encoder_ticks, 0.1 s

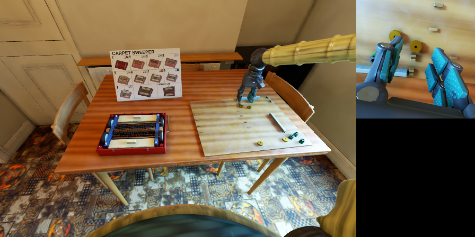R joints 133 51 26 92 -62 -64 31, 767 -497 853, 1 1 -100, 20 98 1, 49. Torso joints 520. Base. Head -8 44. Camera 131 -13 1372, 71 -10 -70, -15 -99 0
3566,2629,2344,3095,1341,1324,2400,49,520,0,0,2048,1951,2554

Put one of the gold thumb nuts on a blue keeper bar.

3563,2629,2342,3095,1340,1328,2400,45,520,0,0,2048,1951,2554
